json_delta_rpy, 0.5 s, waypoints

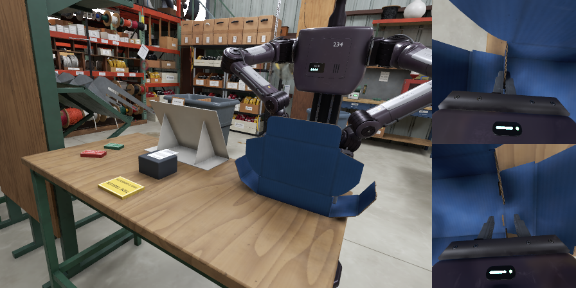R 418 -89 54, 17 0 -99, 1 -100 0, 43. L 467 158 40, 45 1 -89, 2 -100 0, 2. Base. Camera 1288 202 427, -81 -51 -29, -55 83 6

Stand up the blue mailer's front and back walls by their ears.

{"right": {"position": {"x": -17.0, "y": -0.9, "z": 55.7}, "rotation": {"roll": 1.5, "pitch": 2.7, "yaw": -27.2}, "grip": 0.46}, "left": {"position": {"x": -0.7, "y": -0.1, "z": -7.1}, "rotation": {"roll": 0.0, "pitch": 1.3, "yaw": -0.5}, "grip": 0.00}, "base": {"forward": -0.1, "left": 0.6, "turn_left": 0.0}}
